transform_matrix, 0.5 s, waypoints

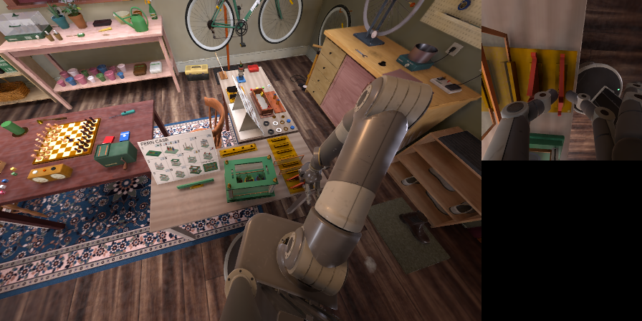R 481 -76 60, -3 -2 -100, -86 -51 4, 14, tips 0 -19 176, 30 119 162, 0 18 178, -30 122 159. Base. Head 16 58. Camera 6 176 946, 50 15 -85, 28 -96 0
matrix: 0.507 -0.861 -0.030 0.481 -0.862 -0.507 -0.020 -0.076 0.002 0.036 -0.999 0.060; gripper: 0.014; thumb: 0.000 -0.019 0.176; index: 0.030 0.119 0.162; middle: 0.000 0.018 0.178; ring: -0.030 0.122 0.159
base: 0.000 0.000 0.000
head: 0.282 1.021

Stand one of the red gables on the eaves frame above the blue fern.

matrix: 0.507 -0.859 -0.077 0.483 -0.862 -0.505 -0.042 -0.075 -0.002 0.087 -0.996 0.056; gripper: 0.000; thumb: 0.000 -0.009 0.173; index: 0.030 0.123 0.158; middle: 0.000 -0.001 0.173
head: 0.280 1.021
